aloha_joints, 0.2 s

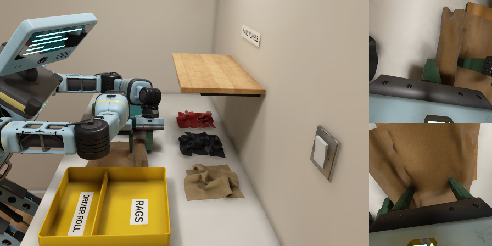R joints 127 15 -88 103 91 -91 0, 459 -2 24, 2 0 -100, -100 4 -2, 88. L joints 119 22 -81 83 97 -75 -31, 581 15 23, -1 -42 -91, -100 1 1, 0. Torso joints 274. Base. Camera 562 -1191 661, 12 91 -40, 99 -11 5
[2.080, 0.391, -1.407, 1.448, 1.687, -1.314, -0.550, 0.00, 2.221, 0.261, -1.544, 1.799, 1.591, -1.593, 0.007, 0.80, 0.274, 0.000, 0.000, 0.000]

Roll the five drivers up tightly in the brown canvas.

[2.080, 0.391, -1.406, 1.447, 1.687, -1.314, -0.550, 0.00, 2.217, 0.262, -1.549, 1.805, 1.584, -1.590, 0.011, 0.81, 0.274, 0.000, 0.000, 0.000]
